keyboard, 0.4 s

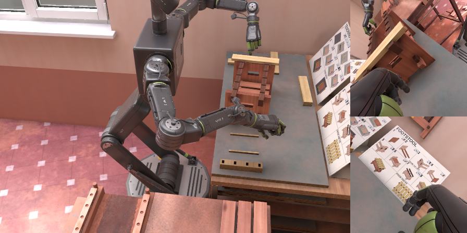R 353 1032 1073, 34 94 4, 93 -34 12, 35, tips 15 22 124, 24 72 125, 7 72 125, -10 40 66, -22 39 59. L 369 1024 1718, 15 99 -4, 21 1 98, 37, tips 15 -11 124, 15 -83 125, 6 -43 74, -10 -40 66, -21 -39 60. Base. Camera 1972, -3 65 76, 100 4 0

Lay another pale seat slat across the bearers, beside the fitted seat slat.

L> d4 f64 w62 q1 l3
